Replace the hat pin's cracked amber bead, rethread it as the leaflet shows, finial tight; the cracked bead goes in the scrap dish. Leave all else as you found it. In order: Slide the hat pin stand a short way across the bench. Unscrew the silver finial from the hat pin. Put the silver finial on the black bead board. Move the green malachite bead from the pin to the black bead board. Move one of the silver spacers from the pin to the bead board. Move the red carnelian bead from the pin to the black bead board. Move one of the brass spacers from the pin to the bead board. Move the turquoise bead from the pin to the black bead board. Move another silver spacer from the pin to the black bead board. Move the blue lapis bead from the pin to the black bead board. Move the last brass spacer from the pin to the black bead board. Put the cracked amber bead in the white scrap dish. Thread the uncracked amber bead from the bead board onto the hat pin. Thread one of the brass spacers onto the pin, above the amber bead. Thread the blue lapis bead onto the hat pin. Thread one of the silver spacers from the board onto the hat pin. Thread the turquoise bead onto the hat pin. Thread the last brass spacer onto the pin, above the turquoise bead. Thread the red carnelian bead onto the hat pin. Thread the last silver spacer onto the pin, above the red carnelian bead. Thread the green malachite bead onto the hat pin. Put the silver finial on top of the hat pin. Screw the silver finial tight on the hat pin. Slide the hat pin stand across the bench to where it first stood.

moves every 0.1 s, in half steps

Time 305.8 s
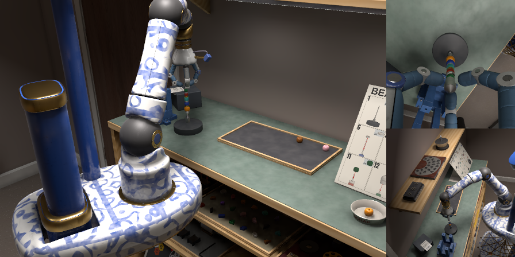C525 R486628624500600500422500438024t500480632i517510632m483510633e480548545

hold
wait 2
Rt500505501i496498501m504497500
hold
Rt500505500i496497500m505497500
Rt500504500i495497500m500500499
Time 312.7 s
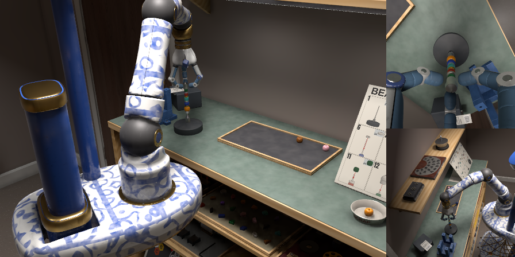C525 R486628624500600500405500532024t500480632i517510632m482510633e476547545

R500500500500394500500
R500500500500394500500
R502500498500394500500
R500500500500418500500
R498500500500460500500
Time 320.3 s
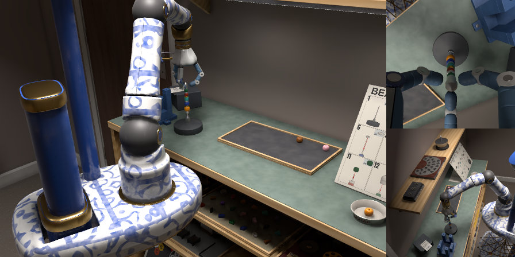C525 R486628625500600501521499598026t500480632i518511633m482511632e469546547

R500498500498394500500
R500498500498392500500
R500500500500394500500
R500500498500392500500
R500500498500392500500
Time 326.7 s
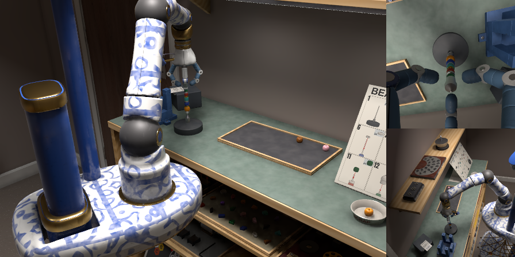C525 R486628625500600500488500599043t500471633i526514633m475516633e471547547

R500498500500414500500t500490509m490505510
R500500500500414500500
R500500500500414500500t500498502
R500500500500412500500t500499501
R500500498500412500500
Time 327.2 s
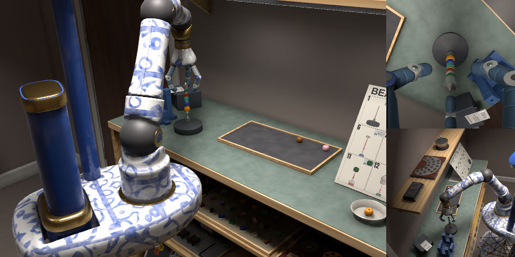C525 R486628625500600500418500557065t500461643i536521643m465521643e475547546

R498500496500420500500t500498500
R485500485500450500500
R472498472t500499500
R457498457
R446502446
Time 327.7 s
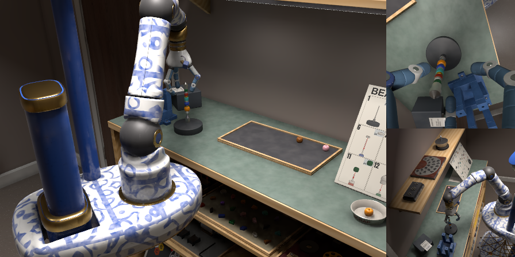C525 R480628619500600500402500522066t500459643i536521643m465521643e473544540

R446516444
R455538453
R476566474
R493590491
R500600498e507520543
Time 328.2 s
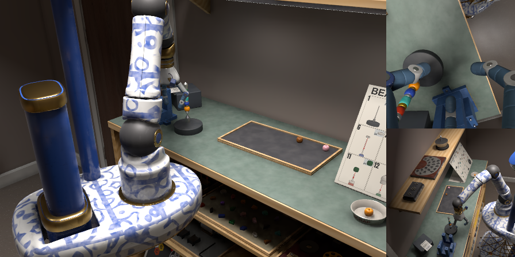C525 R470643609500600500402500522066t500459643i536521643m465521643e470542537

R502598500
R504588502
R508578507
R509554509
R511530511
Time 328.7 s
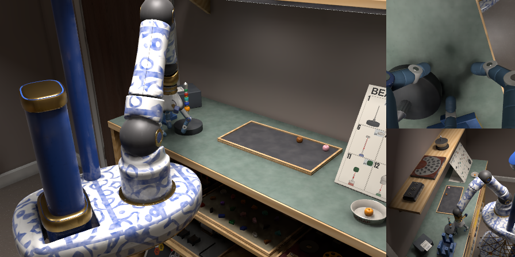C525 R472665610500600499402500522066t500459643i536521643m465521643e473549549

R508514507
hold
hold
hold
R506498504
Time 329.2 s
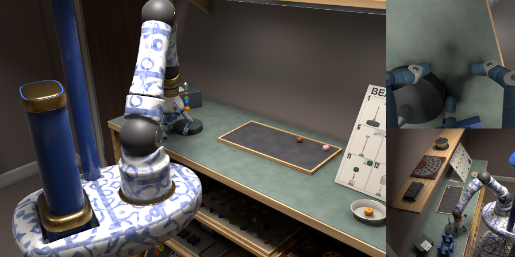C525 R473667611500600500402500522066t500459643i536521643m465521643e474550551

R513498511
R521500520
R526500528
R535500539
R539500543m497497500
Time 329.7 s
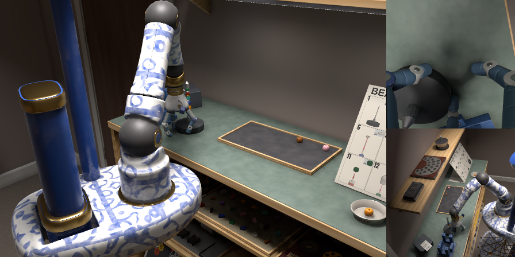C525 R477667615500600499403500523064t500461643i536521643m469525643e477553553

R539500545t500497501m496497500
R539500543t500496501m494496501
R541500543m492494501
R539500539m491493501
R534500533t500495501m489492501
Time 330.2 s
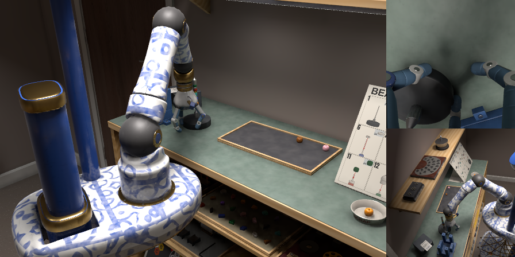C525 R485667624500600499402500522064t500461643i536521643m472527642e481558558

R526500526m488491501
R519500517m487490501
Rt500496500m486489500
Rm486489500
Rm486488500
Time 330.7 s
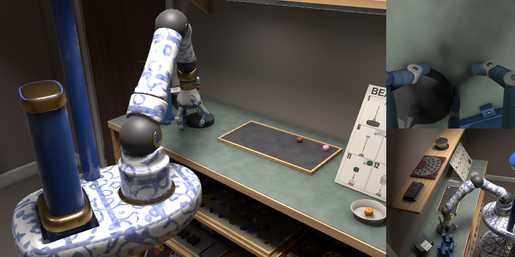C525 R488667627500600499402500521067t500458643i536521643m469526643e482560560

Rm486488500
R502496498m486488500
R491492485t500500501m486487500
R478480472t500502500m487486499
R467466463t500503500
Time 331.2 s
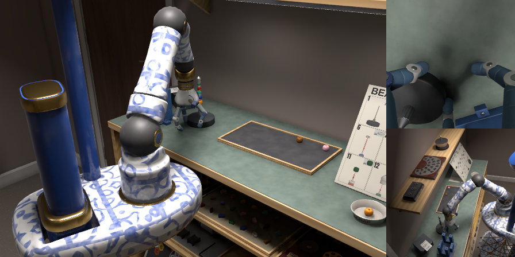C525 R485665624500600500402500521072t500456644i536521643m455516643e480556557

R465446461m498493499
R466428465m506502501
R470420470m509507501
R472418474m508507501
R478434478m506507500
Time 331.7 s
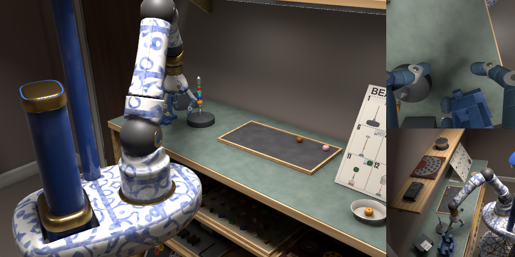C525 R476647615500600501402500522068t500459643i536521643m460516643e474545543

R485452485m504504500
R493472491m503503500
hold
R500498500
hold
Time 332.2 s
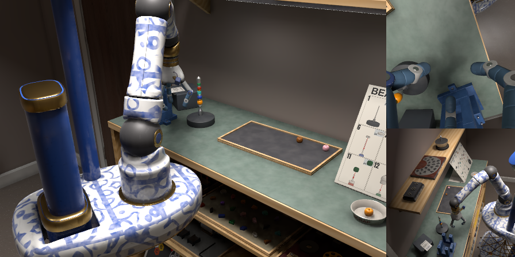C525 R474640613500600500402500522067t500459643i536521643m464521643e472543539

hold
hold
hold
hold
hold
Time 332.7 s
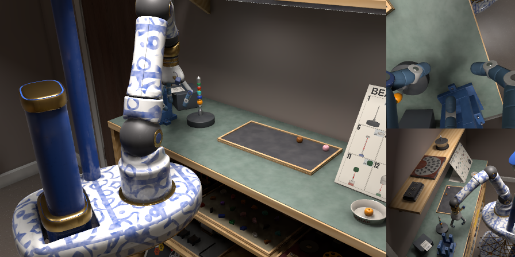C525 R474640613500600500402500522067t500459643i536521643m464521643e472543539

hold
hold
hold
hold
hold
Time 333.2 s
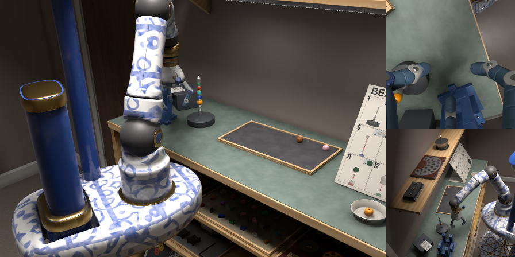C525 R474640613500600500402500522067t500459643i536521643m464521643e472543539

done
